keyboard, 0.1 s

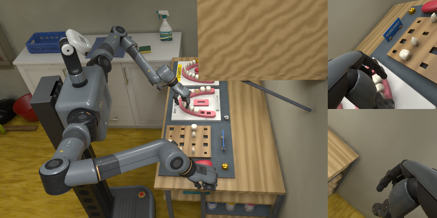R 59 940 581, 0 100 -1, 100 0 1, 13, tips 17 26 123, 25 66 125, 6 44 75, -13 40 67. L -2 1158 1252, -1 100 0, -91 -1 42, 26, tips 17 -17 123, 26 -75 125, 6 -44 75, -13 -40 66. Camera 1270, -7 69 72, 100 9 0

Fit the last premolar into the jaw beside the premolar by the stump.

L> a11 s28 q4 x1
